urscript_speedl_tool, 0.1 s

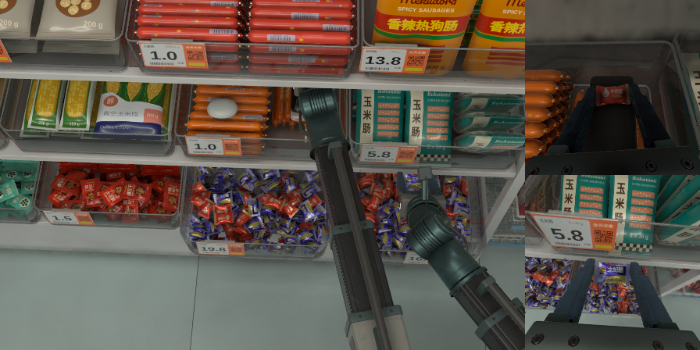R 276 1450 728, 5 62 78, 100 0 -6, 49. L 72 1448 1003, -3 61 79, 100 -1 5, 47. Camera 2168, -2 89 45, 100 2 0

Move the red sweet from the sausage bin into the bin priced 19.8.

speedl(in_tool([0.000, 0.000, 0.000, 0.00, 0.00, 0.00]), a=5) # right
rq_move(110) # right
speedl(in_tool([0.039, 0.003, -0.056, 0.03, 0.34, 0.00]), a=5) # left
rq_move(118) # left
